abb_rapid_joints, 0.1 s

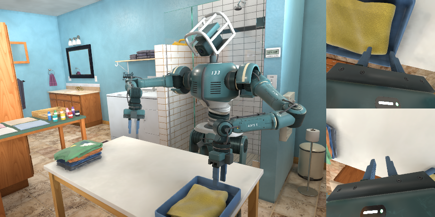R joints 86 62 -92 114 78 -79 13, 447 -265 1029, 18 1 -98, -64 76 -11, 28. L joints 55 48 -68 96 62 -82 132, 491 251 922, 13 0 -99, -99 4 -13, 50. Torso joints 494. Base. Camera 1231 593 1382, -76 -62 -20, -62 78 -5
T_ROB_R: MoveAbsJ [85.7,61.7,-91.7,114.4,78.0,-79.5,13.5], vmax, fine, tool0;
T_ROB_R: g_MoveTo 28.5;
T_ROB_L: MoveAbsJ [55.4,47.9,-68.3,96.0,61.8,-81.9,132.3], vmax, fine, tool0;
T_ROB_L: g_MoveTo 49.6;
Set_torso [494.1];
Set_base [0.0,0.0,0.0];

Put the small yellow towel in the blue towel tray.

T_ROB_L: MoveAbsJ [54.5,48.3,-68.3,96.7,60.5,-81.3,134.9], vmax, fine, tool0;
Set_base [0.0,-0.1,0.0];
